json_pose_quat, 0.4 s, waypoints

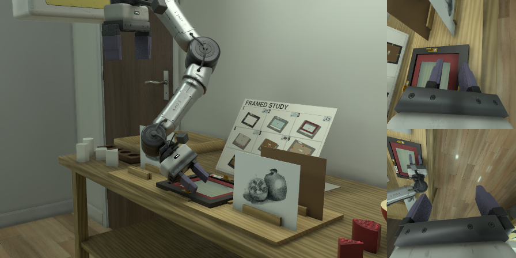R 505 -73 1150, 1 3 -100, 39 -92 -2, 94. L 473 149 811, 73 35 -59, 1 -87 -50, 36. Base. Camera 1354 -549 1140, -78 60 -16, 61 79 0
{"right": {"position": [0.505, -0.073, 1.150], "rotation": [0.012, -0.980, -0.196, -0.008], "gripper": 0.094}, "left": {"position": [0.473, 0.149, 0.811], "rotation": [0.239, -0.886, 0.097, -0.386], "gripper": 0.036}, "base": [0.000, 0.000, 0.000]}

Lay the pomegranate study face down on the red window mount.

{"left": {"position": [0.493, 0.147, 0.892], "rotation": [0.189, -0.896, 0.070, -0.395], "gripper": 0.033}}
